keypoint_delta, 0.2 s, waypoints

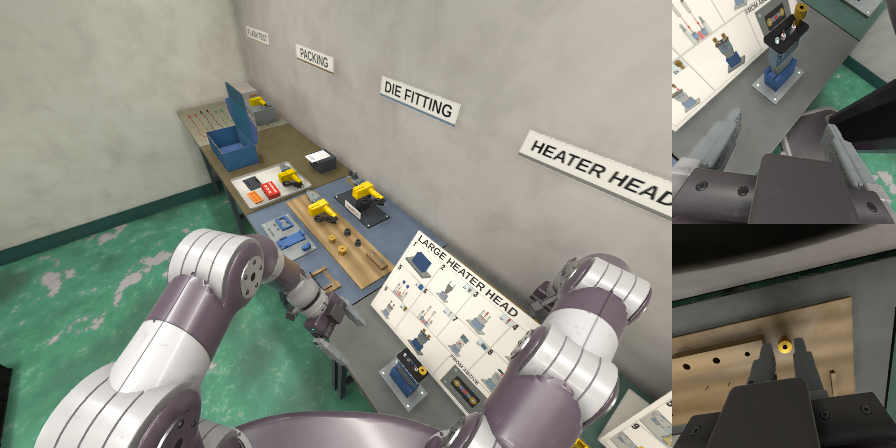R 592 757 398, 5 100 2, 54 -1 -84, 24. L 35 660 291, 63 72 -30, -43 0 -90, 94. Base. Camera 811, 0 69 73, 100 0 0

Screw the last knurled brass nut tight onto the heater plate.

R499511500500501500500501500 L500500500 B500500500
